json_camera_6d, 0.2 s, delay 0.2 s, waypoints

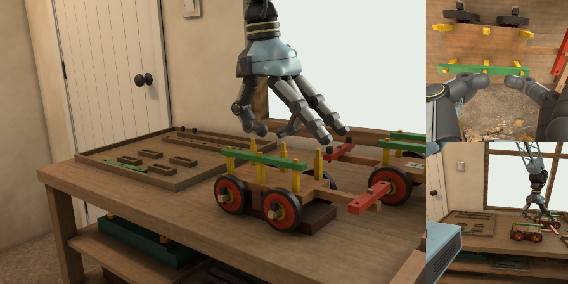R 111 -13 744, 12 96 24, 73 8 -68, 22, tips 0 -24 158, 30 124 157, 0 22 160, -30 124 157. Camera 1181, -6 -96 -26
{"arm": {"position": [0.111, -0.013, 0.744], "rotation": [0.678, -0.253, 0.690, 0.725, 0.078, -0.684], "gripper": 0.022, "thumb": [0.000, -0.024, 0.158], "index": [0.030, 0.124, 0.157], "middle": [0.000, 0.022, 0.160], "ring": [-0.030, 0.124, 0.157]}}

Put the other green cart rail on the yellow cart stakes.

{"arm": {"position": [0.064, -0.022, 0.794], "rotation": [0.689, -0.245, 0.682, 0.718, 0.104, -0.688], "gripper": 0.022, "thumb": [0.000, -0.025, 0.158], "index": [0.030, 0.124, 0.157], "middle": [0.000, 0.022, 0.160], "ring": [-0.030, 0.124, 0.158]}}
